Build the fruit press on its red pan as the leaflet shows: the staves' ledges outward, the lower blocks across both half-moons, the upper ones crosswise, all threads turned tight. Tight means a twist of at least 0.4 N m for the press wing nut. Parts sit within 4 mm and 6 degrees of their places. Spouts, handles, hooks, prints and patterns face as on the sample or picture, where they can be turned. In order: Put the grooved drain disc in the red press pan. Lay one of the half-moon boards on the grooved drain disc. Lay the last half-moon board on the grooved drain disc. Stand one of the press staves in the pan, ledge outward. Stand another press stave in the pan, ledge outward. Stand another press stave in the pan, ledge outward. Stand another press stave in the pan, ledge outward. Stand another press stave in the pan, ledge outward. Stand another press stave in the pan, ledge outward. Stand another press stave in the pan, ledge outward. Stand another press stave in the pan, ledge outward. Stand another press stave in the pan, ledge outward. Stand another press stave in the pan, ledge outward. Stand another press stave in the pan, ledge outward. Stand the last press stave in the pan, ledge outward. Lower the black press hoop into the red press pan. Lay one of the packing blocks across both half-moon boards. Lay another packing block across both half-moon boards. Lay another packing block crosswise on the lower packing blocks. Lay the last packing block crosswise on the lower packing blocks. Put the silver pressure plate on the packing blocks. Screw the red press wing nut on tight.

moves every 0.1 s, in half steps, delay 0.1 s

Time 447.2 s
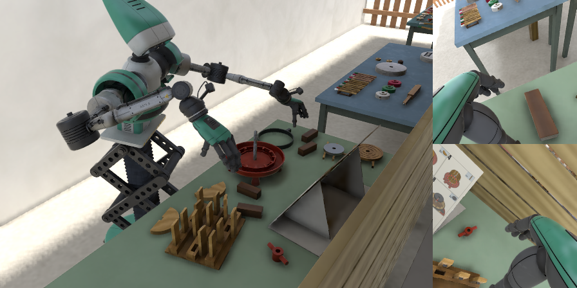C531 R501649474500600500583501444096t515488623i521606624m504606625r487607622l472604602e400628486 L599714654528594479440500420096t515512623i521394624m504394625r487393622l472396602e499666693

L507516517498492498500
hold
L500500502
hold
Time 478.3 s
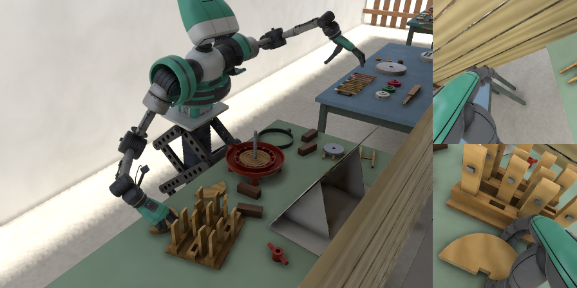C531 R451730498510597524590501457059t515507625i524583625m507579625r490540565l479539559e412695575 L642649661500600500405500532096t515532611i521375611m504375613r488374608l470378588e574636732

Ri499486499m499487497r500500497
Rt502530495i499484498m499485496r500500497l501501498
Rm500485496l500500498
Rr500500497l500500498
Rr500500497l500500498
hold
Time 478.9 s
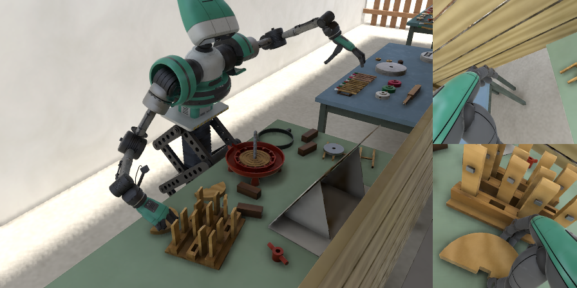C531 R451730498510597524590501457057t515508624i524583625m506579625r491540560l479540554e412695575 L642649661500600500405500532096t515532611i521375611m504375613r488374608l470378588e574636732

Ri498484498r500501498l500501498
R500492500
R500478500
R502458502500498500500r499501499l500501499
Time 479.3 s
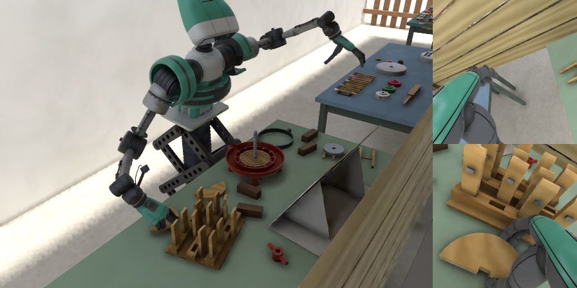C531 R451728498510597524590501457057t515508624i524583625m506579625r491541558l479541552e412695575 L642649661500600500405500532096t515532611i521375611m504375613r488374608l470378588e574636732

R507438505500496500500
R520424511504490503500
R539420521508482503500r500501499
R553416525508474503500e487466453
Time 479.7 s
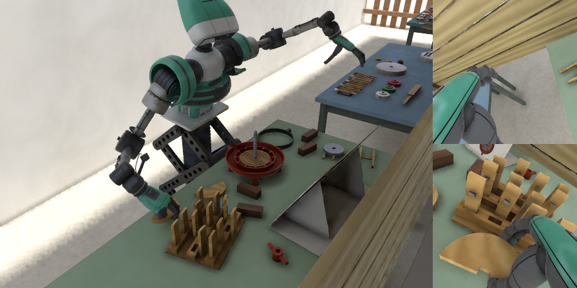C531 R453716499507596525592503462057t515508624i524583625m506579625r490541557l478541551e410693572 L642648661500600500405500532096t515532611i521375611m504375613r488374608l470378588e574636732

R560414530509470506500e469442444
R564414533511466508500e468430434
R567418535511464508500e481424428
R576430541511460508500e494420424
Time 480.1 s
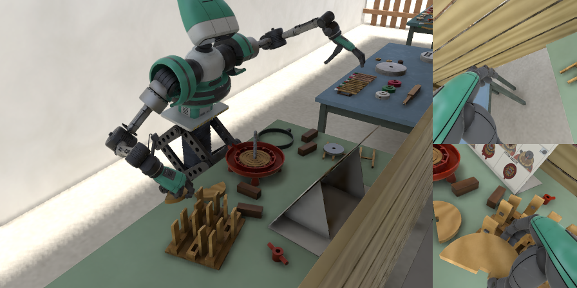C531 R467697507495594533599510487057t515508624i524583625m506579625r490542556l478542551e405679557 L642649661500600500405500532096t515532611i521375611m504375613r488374608l470378588e574636732

R587450549511454510500e511422423
R591470553511454510500
R587480551509456510500e538432429
R581490548507460509500e539426435
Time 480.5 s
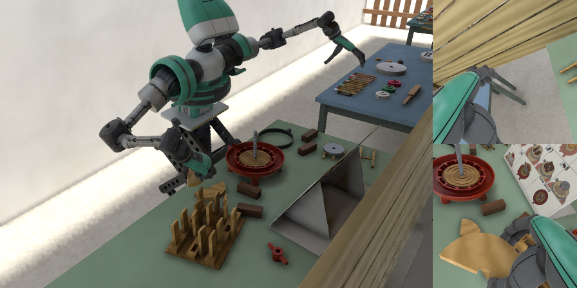C531 R484689518476591534596518520057t515508624i524583625m506579625r490542556l478542551e409663542 L642648661500600500405500532096t515532611i521375611m504375613r488374608l470378588e574636732

R563492539505468507500e535426447
R546494528504478503500e530442462
R537496522504484503500e532478475
R535496520502484502500e541520482
